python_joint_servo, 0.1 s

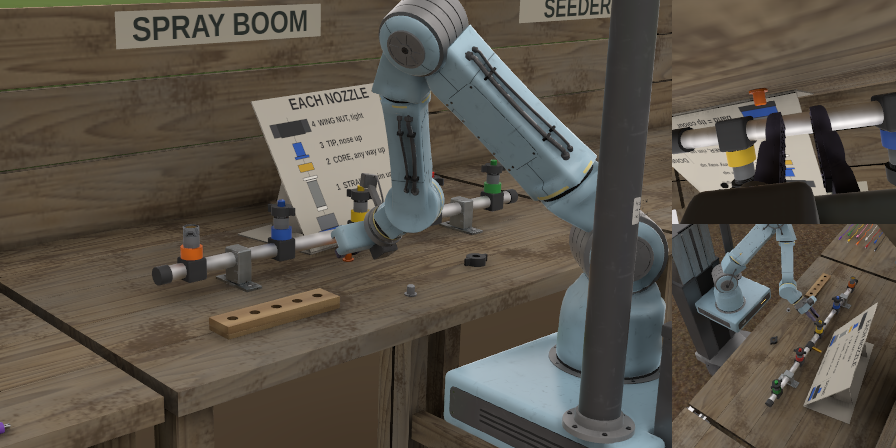R joints -51 40 -43 140 163 48 21, 533 81 859, 80 -4 -60, 4 100 -1, 20. Torso joints 451. Base. Camera -745 1193 1375, 74 -62 -27, -64 -77 1
arm.servo_j([-0.882, 0.696, -0.757, 2.441, 2.851, 0.838, 0.363])
arm.gripper.move(0.020)
torso.move(0.451)
base.move(0.000, 0.000, 0.000)

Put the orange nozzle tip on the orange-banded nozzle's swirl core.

arm.servo_j([-1.051, 0.860, -0.966, 2.408, 2.856, 0.784, 0.653])
torso.move(0.450)
